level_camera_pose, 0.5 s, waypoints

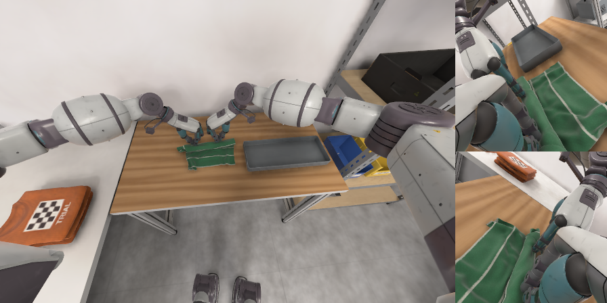R -46 590 488, -5 100 0, -99 -5 -13, 0, tips 20 51 153, 30 62 155, 6 60 153. L -160 598 472, 5 100 1, -99 5 -12, 0, tips 20 -51 152, 29 -63 155, 6 -62 153. Camera 1433, 0 82 57, 100 0 0
R489648372495600500401495487000t500500500i500500500m500500500 L460649368505600501401505488000t500500500i500500500m500500500

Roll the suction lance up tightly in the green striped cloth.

R489648367495600499401495488000t502513495i500489495m501497498 L461650363505600501401505488000t503486495i500511495m500502499
